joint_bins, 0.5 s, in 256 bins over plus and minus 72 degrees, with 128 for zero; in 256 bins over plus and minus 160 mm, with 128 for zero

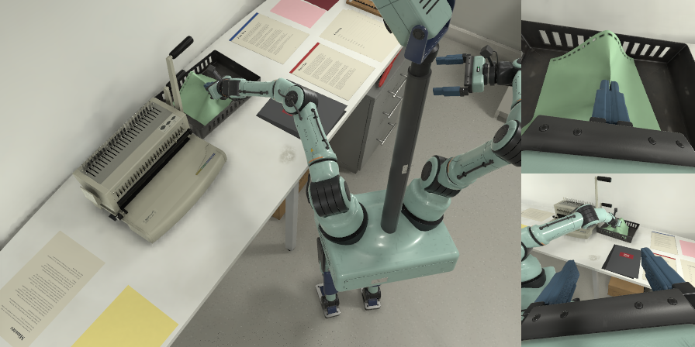R joints 17 -36 -15 123 50 88 62, 175 -201 435, 43 85 -31, 90 -37 23, 94. L joints -10 68 -68 63 103 12 123, 627 469 70, 68 45 -57, 55 -83 0, 2. Torso joints 292. Camera -841 471 1585, 56 -7 -83, -18 -98 -4

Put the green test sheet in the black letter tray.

128 128 128 128 128 128 128 255 129 129 129 127 131 127 125 116 128
